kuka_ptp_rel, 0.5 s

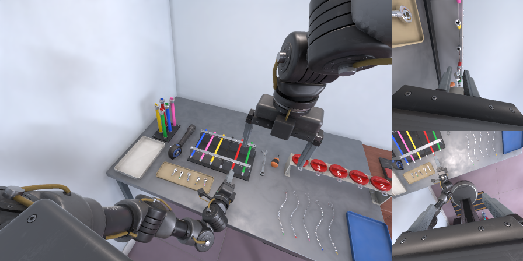R joints 142 -10 -130 99 -31 44 -156, 456 28 470, 0 0 -100, 0 -100 0, 110. L joints 30 8 -94 50 69 -29 -52, 621 145 74, 99 10 -9, 11 -24 96, 26. Torso joints 913. Camera 123 40 795, 64 35 -68, 48 -88 0

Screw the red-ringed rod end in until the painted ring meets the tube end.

R: PTP_REL {A1 0.05, A2 -0.05, A3 0.08, A4 0.02, A5 -0.02, A6 0.01, A7 0.08}
L: PTP_REL {A1 -0.41, A2 0.29, A3 0.73, A4 0.53, A5 -0.04, A6 0.94, A7 2.47}
L: GRIP(6.8)
